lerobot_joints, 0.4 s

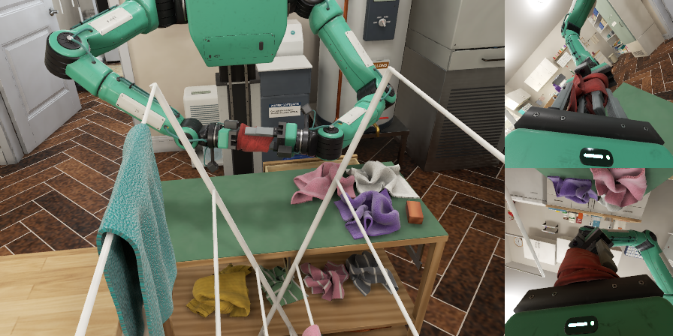R joints 83 35 -122 104 69 29 165, 548 33 1026, 20 98 -7, -93 17 -33, 11. L joints 37 29 -51 88 -43 61 -144, 539 -8 1033, -22 -97 6, -57 8 -82, 60. Torso joints 740. Base. Camera 1498 -81 1531, -85 7 -53, 10 99 -4
{"right_j1.pos": 83.2, "right_j2.pos": 34.5, "right_j3.pos": -122.1, "right_j4.pos": 103.6, "right_j5.pos": 68.6, "right_j6.pos": 29.1, "right_j7.pos": 164.7, "right_grip.pos": 10, "left_j1.pos": 36.5, "left_j2.pos": 28.8, "left_j3.pos": -50.9, "left_j4.pos": 87.6, "left_j5.pos": -42.6, "left_j6.pos": 61.3, "left_j7.pos": -144.3, "left_grip.pos": 55, "t1.pos": 740.2, "forward.pos": 0.0, "left.pos": 0.0, "turn_left.pos": 0.0}

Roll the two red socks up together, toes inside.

{"right_j1.pos": 83.5, "right_j2.pos": 36.4, "right_j3.pos": -123.0, "right_j4.pos": 105.0, "right_j5.pos": 67.5, "right_j6.pos": 29.7, "right_j7.pos": 165.0, "right_grip.pos": 11, "left_j1.pos": 36.7, "left_j2.pos": 28.8, "left_j3.pos": -50.8, "left_j4.pos": 87.5, "left_j5.pos": -42.7, "left_j6.pos": 61.2, "left_j7.pos": -144.4, "left_grip.pos": 47, "t1.pos": 740.2, "forward.pos": 0.0, "left.pos": 0.0, "turn_left.pos": 0.0}
